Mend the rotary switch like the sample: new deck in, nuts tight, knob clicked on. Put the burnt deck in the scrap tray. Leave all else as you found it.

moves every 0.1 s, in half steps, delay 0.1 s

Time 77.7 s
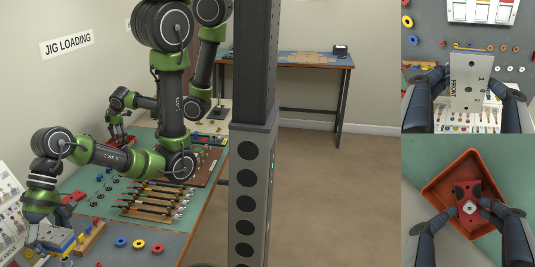C525 R400683624500600500569500428039t500471645i512527646m488527646e494628582 L412647411500600502469502405042t500530645i512471646m488471646e480629472

Rt500504500i500495500m500495500
Rt500504500i500495500m500495500
Rt500504500i500495500m500495500
Rt500504500i500495500m500495500
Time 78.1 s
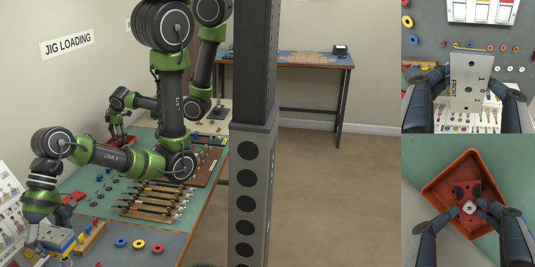C525 R400683624500600500569500428028t500476645i512521646m488521646e494628582 L412647411500600502469502405042t500530645i512471646m488471646e480629472

Rt500504500i500495500m500495500
Rt500504500i500495500m500495500
Rt500504500i500495500m500495500
Rt500501500i500495500m500495500
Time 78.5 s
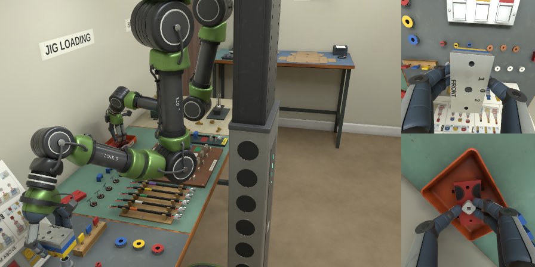C525 R400683624500600500569500428019t500480645i512516647m488516647e494628582 L412647411500600502469502405042t500530645i512471646m488471646e480629472

Ri500499500m500499500
Rt500504498i500497498m500497498
Rt500507497i500497498m500497498
Rt500507498
Ri500496499m500496499
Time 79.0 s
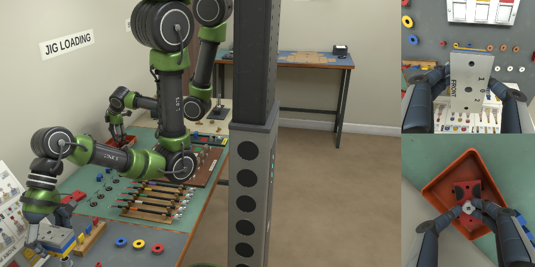C525 R400683624500600500569500428016t500481645i512514646m488514646e494628582 L412647411500600502469502405042t500530645i512471646m488471646e480629472

R502492500 L502496500498500502500
R502482500 L502496500494500502500
R502466500i500495498m500495498
R502454498
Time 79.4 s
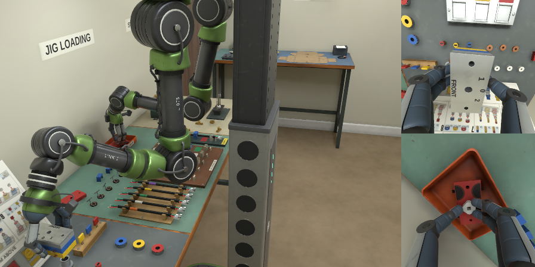C525 R400682624500600500569500428015t500482645i512514647m488514647e494628582 L412647410500600501469501405042t500530645i512471646m488471646e480629473

R500444484
R493436462500498500500
R486442428500496500500
R479458397500494500500
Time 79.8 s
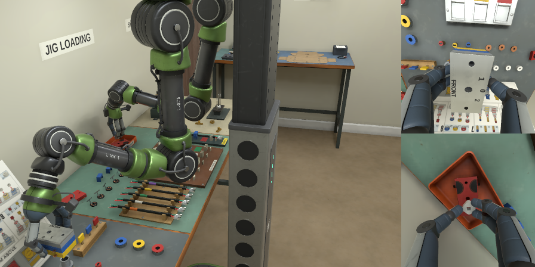C525 R400674622500600500569500428015t500482645i512514646m488514646e494628582 L412647411500600499469499405042t500530645i512471646m488471646e481629473

R475476371500492500500
R472490359500490500500
R470496353498490500500
R470498353498492500500
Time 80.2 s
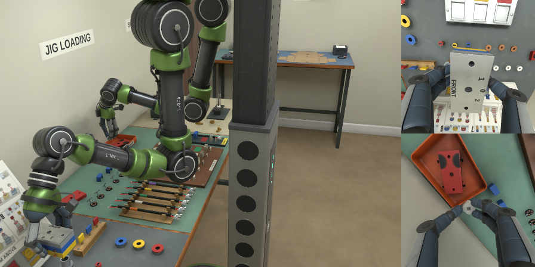C525 R396669603500600501572501431015t500482645i512514646m488514646e493628579 L412647410500600499469499405042t500530645i512471646m488471646e481629473

R470498353498492500500
R470498353498492500500
R470500353498490500500
R470500353498490500500
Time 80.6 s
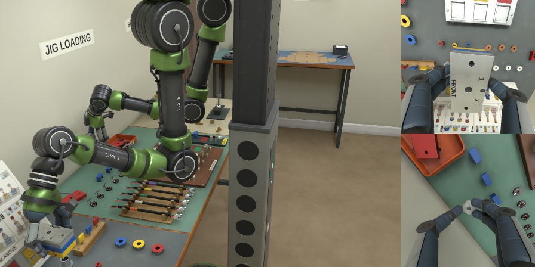C525 R391669580500600501575500434015t500482645i512514646m488514646e489627574 L412647410500600499469499405042t500530645i512471646m488471646e481629473

R472500353498490500500
R470498353498492500500
R472498353500492500500
R470498353500492500500
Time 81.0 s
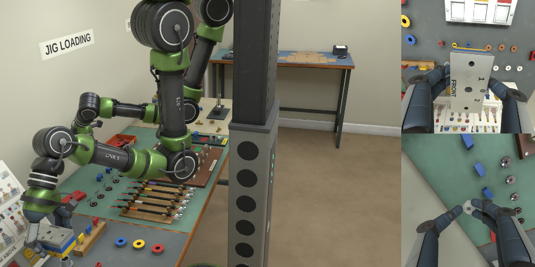C525 R385669556500600500579500438015t500482645i512514646m488514646e482624568 L412647410500600499469499405042t500530645i512471646m488471646e481629473

R472498353500490500500
R472498353498490500500
R472506359498492502500
R475518369498492502500
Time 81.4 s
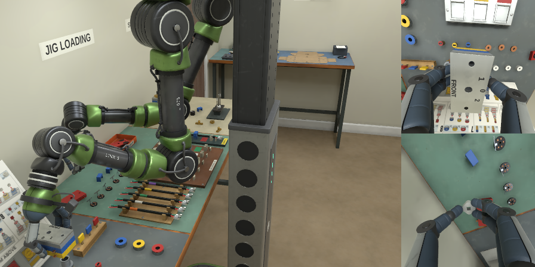C525 R380669532501600501582500442015t500482645i512514646m488514646e472619558 L412647410500600499469499405042t500530645i512471646m488471646e481629473

R481530398
R490540436
R497536470498498500500
R502524490 L504496504
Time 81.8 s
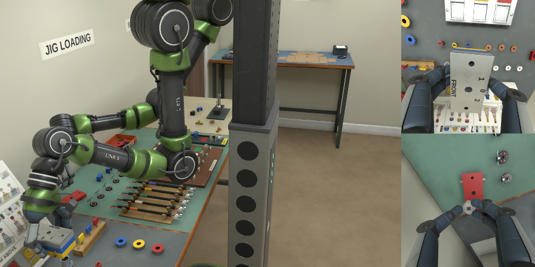C525 R376673514500600501584500445015t500482645i512514646m488514646e465612548 L412647410500600499469499405042t500530645i512471646m488471646e481629473

hold
hold
hold
hold
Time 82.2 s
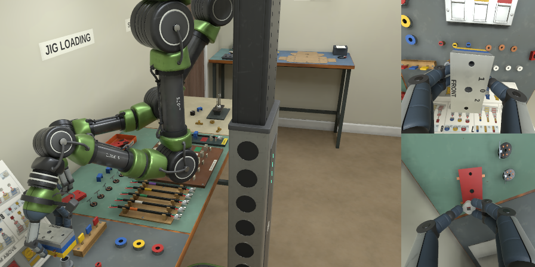C525 R376676512500600500584500445015t500482645i512514646m488514646e464612547 L412647410500600499469499405042t500530645i512471646m488471646e481629473

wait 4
Lt500478493i500517496m500517495
R502498504
hold
hold
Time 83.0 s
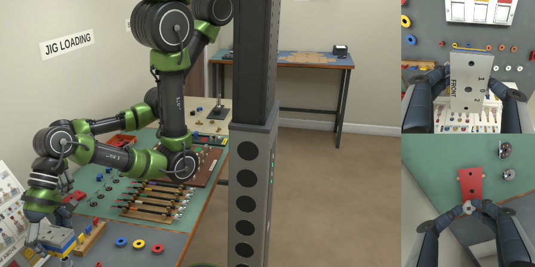C525 R376676512500600500584500445015t500482645i512514646m488514646e464612547 L412647410500600499469499405042t500530645i512470646m488471646e481629473

hold
hold
R514506506
R524516511
R528528513
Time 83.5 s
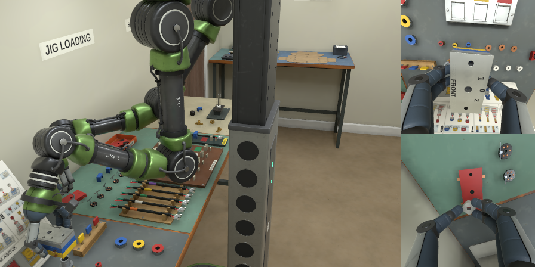C525 R377677513500600500584500445015t500482645i512514646m488514646e465612548 L412647410500600499469499405042t500530645i512470646m488470646e481629473

R524534513 L504496502
R516532510
R510524506
R506514504500498500500
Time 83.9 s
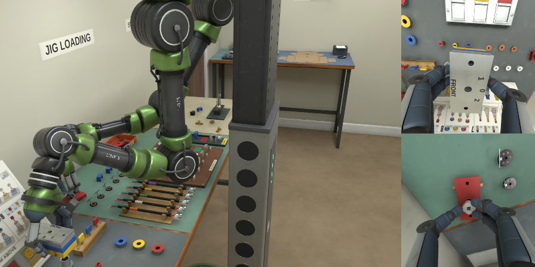C525 R380682514500600500584500445015t500482645i512514646m488514646e468614549 L412647411500600499469499405042t500530645i512470646m488470646e481629473

hold
hold
hold
hold
R504500504
